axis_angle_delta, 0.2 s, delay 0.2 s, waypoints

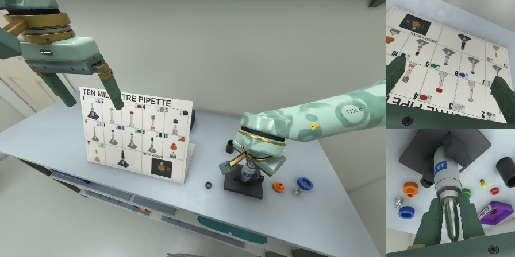R 416 -156 130, 30 -29 -91, 71 71 0, 22. L 414 261 320, 0 0 -100, 1 100 0, 110. Base. Camera 187 9 484, 71 7 -70, 10 -99 0

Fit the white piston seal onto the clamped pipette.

right position: 0.0 0.0 -0.4; rotation: -0.34 -0.20 0.92 0.6; gripper: 0.0
left position: 0.0 0.0 -0.1; rotation: 0.06 -0.18 0.98 0.5
base: 0.0 0.0 0.0
